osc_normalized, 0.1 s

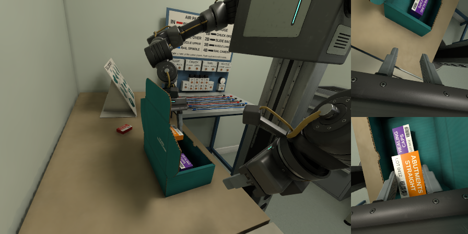R 449 -25 104, 1 41 -91, 100 -2 0, 47. L 439 267 157, -1 -57 -82, -97 -19 14, 45. Base. Camera 689 432 394, -43 -80 -41, -90 43 10

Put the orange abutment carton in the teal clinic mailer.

[-0.003, 0.000, -0.116, 0.000, 0.000, 0.000, 0.24, 0.000, 0.000, 0.000, 0.000, 0.000, 0.000, 0.18, 0.000, 0.000, 0.000]
